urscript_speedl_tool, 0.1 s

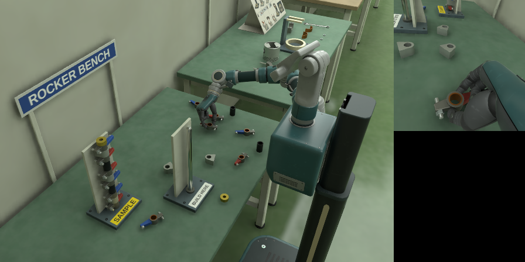R 53 1052 1355, 15 87 -46, -85 -12 -51, 14, tips 15 26 124, 15 66 125, 6 44 65, -10 40 58, -21 40 53. Base. Camera 1825, 0 63 78, 100 0 0

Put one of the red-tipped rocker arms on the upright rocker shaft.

speedl(in_tool([0.072, 0.016, -0.162, 0.00, 0.00, 0.00]), a=5)
rq_move(255)
set_thumb([-0.009, -0.010, 0.002])
set_index([0.000, 0.009, 0.009])
set_middle([0.000, 0.000, 0.000])
set_ring([0.000, 0.000, 0.000])
set_little([0.000, 0.000, 0.000])
set_base([0.000, 0.000, 0.00])
